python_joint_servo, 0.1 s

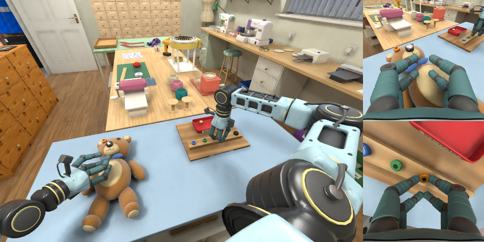R joints 109 100 -117 101 85 -86 91, 345 -527 48, -5 0 -100, 2 -100 0, 15, tips 19 -14 131, 19 17 132, -19 7 130, -19 -7 130. L joints 98 27 -124 101 118 12 66, 523 -87 117, 39 -85 -34, -91 -42 0, 19, tips 19 18 131, 19 -18 131, -19 -18 131, -19 19 131. Torso joints 642. Base. Head -44 39. Camera 114 -62 553, 55 -54 -64, -70 -72 0
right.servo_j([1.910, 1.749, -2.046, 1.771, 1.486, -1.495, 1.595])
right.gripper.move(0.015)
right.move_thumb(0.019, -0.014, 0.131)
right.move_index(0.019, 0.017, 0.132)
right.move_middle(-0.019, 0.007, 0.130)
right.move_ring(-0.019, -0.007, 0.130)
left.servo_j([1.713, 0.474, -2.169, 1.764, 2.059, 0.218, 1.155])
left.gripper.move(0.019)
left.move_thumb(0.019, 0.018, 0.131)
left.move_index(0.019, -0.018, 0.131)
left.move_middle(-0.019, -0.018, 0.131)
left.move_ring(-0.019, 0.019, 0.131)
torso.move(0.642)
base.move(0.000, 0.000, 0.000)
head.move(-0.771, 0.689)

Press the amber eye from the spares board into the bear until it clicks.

right.servo_j([1.929, 1.760, -1.994, 1.786, 1.493, -1.567, 1.596])
right.gripper.move(0.000)
right.move_thumb(0.019, -0.009, 0.130)
right.move_index(0.019, 0.008, 0.129)
right.move_middle(-0.019, 0.005, 0.129)
right.move_ring(-0.019, -0.005, 0.129)
left.servo_j([1.713, 0.475, -2.170, 1.766, 2.059, 0.219, 1.155])
left.gripper.move(0.020)
